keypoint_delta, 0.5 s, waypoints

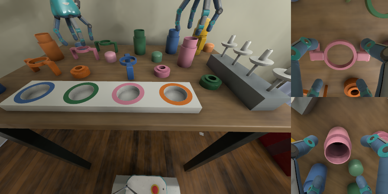R 163 66 396, -1 100 0, -100 -1 8, 86, tips 0 -50 123, 50 0 124, 0 50 124, -50 0 124. L -279 119 455, 1 100 0, 75 -1 67, 87, tips 0 50 123, 50 0 123, 0 -50 123, -50 0 123. Base. Camera 1001, 0 71 71, 100 0 0

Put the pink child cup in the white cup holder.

R502509500490500501508501499t500504500i497500499m500497499r504500499 L500500500504500503497500497t500500500i500500500m500500500r500500500
